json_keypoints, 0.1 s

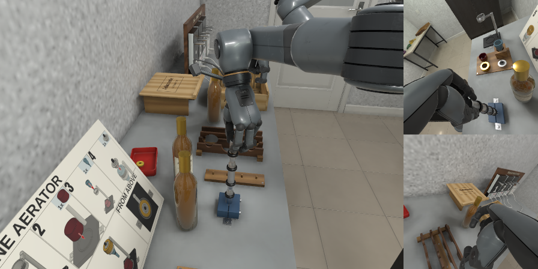R 412 -425 266, 23 12 -96, 44 -90 -1, 23, tips 17 19 108, 26 74 109, 6 44 75, -13 40 66. L 502 -115 231, 7 -15 -99, 37 -91 17, 13, tips 16 -31 124, 25 -61 125, 6 -62 125, -14 -43 57. Camera 586 443 616, -1 -84 -54, -100 1 1
{"right": {"points": [383.9, -439.5, 381.5, 402.2, -405.1, 265.9, 421.3, -444.1, 265.5], "thumb": [17.3, 18.7, 107.7], "index": [26.4, 73.6, 109.3], "middle": [5.6, 43.6, 74.6], "ring": [-13.1, 40.2, 66.5]}, "left": {"points": [492.9, -96.9, 349.4, 507.8, -130.4, 233.9, 495.3, -99.9, 228.3], "thumb": [16.1, -31.5, 123.7], "index": [24.8, -61.2, 124.6], "middle": [5.6, -61.6, 124.8], "ring": [-13.6, -43.0, 56.5]}}

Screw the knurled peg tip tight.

{"right": {"points": [383.6, -439.7, 381.5, 401.9, -405.4, 265.9, 421.0, -444.3, 265.5], "thumb": [17.3, 18.7, 107.6], "index": [26.2, 73.5, 109.3], "middle": [5.6, 43.7, 74.7], "ring": [-13.3, 40.0, 66.0]}, "left": {"points": [488.9, -99.4, 349.2, 510.5, -131.1, 234.0, 490.9, -100.6, 227.8], "thumb": [16.1, -29.5, 123.7], "index": [24.8, -63.2, 124.5], "middle": [5.6, -64.1, 124.8], "ring": [-13.5, -43.1, 56.6]}}
